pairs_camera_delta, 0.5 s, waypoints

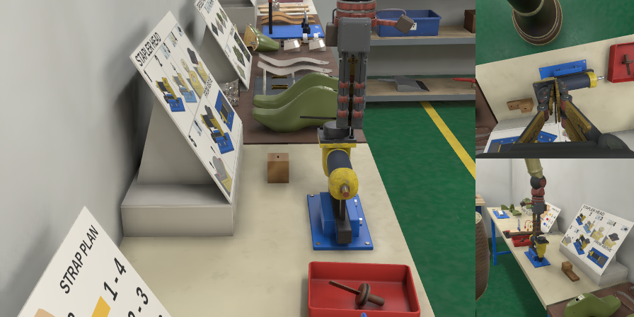R 197 -72 1104, 2 92 39, -19 39 -90, 3. Base. Camera 1355, -3 -92 -39

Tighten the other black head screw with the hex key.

position x=+1 y=-2 z=+3 rotation rx=+0.6 ry=+29.8 rz=+12.2 grip=-3 | base forward=+0 left=+0 turn_left=+0.0
